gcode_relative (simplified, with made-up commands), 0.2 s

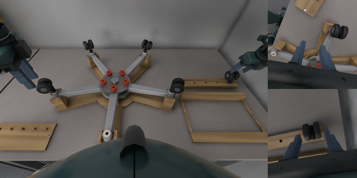R 592 -527 115, 34 1 -94, 1 -100 -1, 54. L 372 308 262, 0 -1 -100, 94 33 -1, 33. Base. Head 0 49. Camera 107 0 528, 66 0 -76, 0 -100 0

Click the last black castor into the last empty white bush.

T2 G91 G1 X15.9 Y49.5 Z0.4 A0.1 B0.0 C12.0 S33.5
